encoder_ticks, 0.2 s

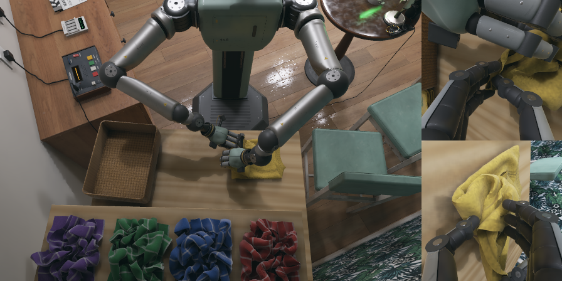R joints 83 47 -107 116 -24 -3 74, 499 -3 806, 20 72 -67, 17 64 75, 35, tips 0 -27 145, 23 24 147, 0 26 147, -23 25 147. L joints 97 16 -107 74 -54 35 67, 577 -45 850, -20 -50 -84, -4 86 -50, 0, tips 0 8 145, 23 3 145, 0 -9 149, -23 -1 145. Torso joints 631. Base. Camera 958 -72 2008, -38 -3 -93, -2 100 -3
2993,2584,829,3363,1777,2009,2892,35,0,-27,145,23,24,147,0,26,147,-23,25,147,3147,2226,827,2885,1437,2446,2805,0,0,8,145,23,3,145,0,-9,149,-23,-1,145,631,0,0,2048

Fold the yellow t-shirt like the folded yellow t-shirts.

2993,2584,829,3363,1777,2008,2892,27,0,-22,145,23,18,147,0,21,147,-23,20,147,3147,2227,827,2885,1437,2446,2805,0,0,0,141,23,3,145,0,2,145,-23,0,145,631,0,0,2048
